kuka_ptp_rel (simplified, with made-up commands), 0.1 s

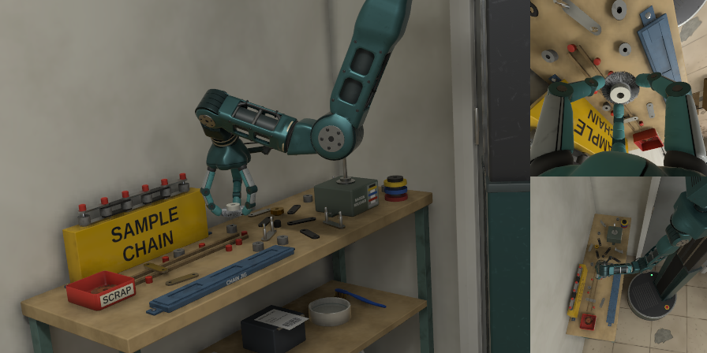R joints 7 17 94 -40 -100 -110, 468 -120 106, 0 0 -100, -2 100 0, 53, tips 0 -32 152, 33 19 152, -30 17 152. Torso joints 811. Base. Camera -13 1513 571, 23 -94 -23, -97 -22 -8

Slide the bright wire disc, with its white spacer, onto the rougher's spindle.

PTP_REL {A1 3.10, A2 -0.51, A3 2.72, A4 0.02, A5 -0.57, A6 -2.74}
GRIP(38.1)
